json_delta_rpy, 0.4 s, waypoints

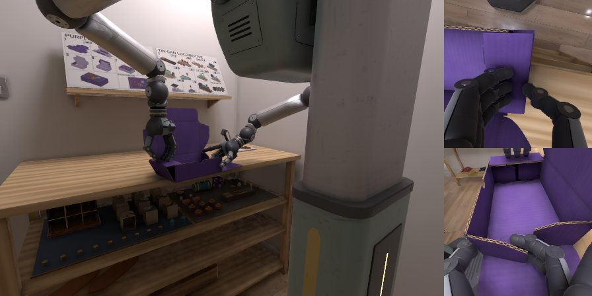R 489 -94 831, -5 89 -45, 100 6 2, 43, tips 0 -65 143, 23 103 128, 0 -4 137, -23 -1 138. L 482 137 881, 0 -1 -100, -10 99 -1, 15, tips 0 16 143, 23 -17 145, 0 -16 145, -23 -16 145. Base. Camera -278 398 1059, 80 -57 -18, -58 -82 1

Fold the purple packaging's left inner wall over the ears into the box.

{"right": {"position": {"x": 0.1, "y": 1.6, "z": -12.4}, "rotation": {"roll": -0.3, "pitch": 0.7, "yaw": -0.3}, "grip": 0.21, "thumb": {"thumb_x": 0.0, "thumb_y": 28.8, "thumb_z": 0.8}, "index": {"index_x": 0.0, "index_y": -6.6, "index_z": 5.6}, "middle": {"middle_x": 0.0, "middle_y": 0.5, "middle_z": 0.3}, "ring": {"ring_x": 0.0, "ring_y": -7.4, "ring_z": -1.6}}, "left": {"position": {"x": -0.3, "y": -0.2, "z": -9.6}, "rotation": {"roll": 0.5, "pitch": 0.5, "yaw": 0.0}, "grip": 0.14, "index": {"index_x": 0.0, "index_y": -4.0, "index_z": 1.4}, "middle": {"middle_x": 0.0, "middle_y": -3.5, "middle_z": 1.4}, "ring": {"ring_x": 0.0, "ring_y": -3.5, "ring_z": 1.4}}, "base": {"forward": 0.1, "left": 0.1, "turn_left": 0.0}}
